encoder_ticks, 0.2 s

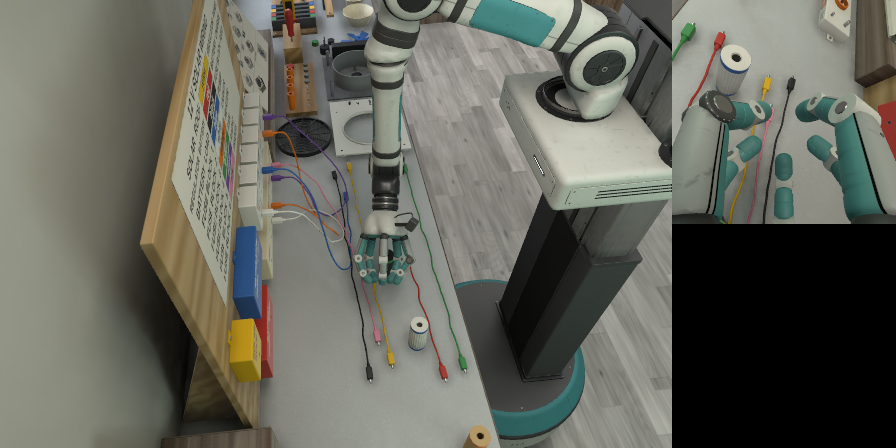R joints 6 61 120 -86 -52 107, 453 155 142, 13 77 -62, 90 -35 -25, 46, tips 0 -31 146, 29 -10 147, 19 25 146, -18 25 146, -29 -9 146. Torso joints 922. Base. Camera 561 767 1059, -1 -65 -76, -100 8 -5
2120,2747,3409,1074,1458,3263,46,0,-31,146,29,-10,147,19,25,146,-18,25,146,-29,-9,146,922,0,0,2048

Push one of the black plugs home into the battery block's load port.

2038,2777,3359,1104,1454,3290,46,0,-31,146,29,-10,146,19,25,147,-19,25,146,-29,-10,146,922,0,0,2048
